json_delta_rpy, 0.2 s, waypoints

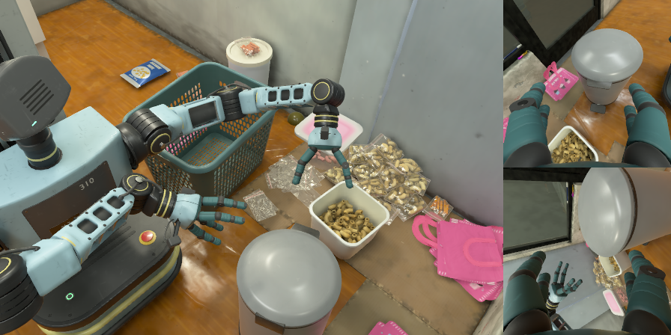R 377 218 468, 68 59 -44, -40 -20 -89, 112, tips 19 -66 131, 19 66 131, -19 66 131, -19 -66 131. L 453 473 465, 48 -58 -65, -83 -54 -13, 112, tips 19 66 131, 19 -66 131, -19 -66 131, -19 66 131. Camera 758 -119 1241, -45 48 -75, 72 69 2

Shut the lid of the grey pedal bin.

{"done": true}
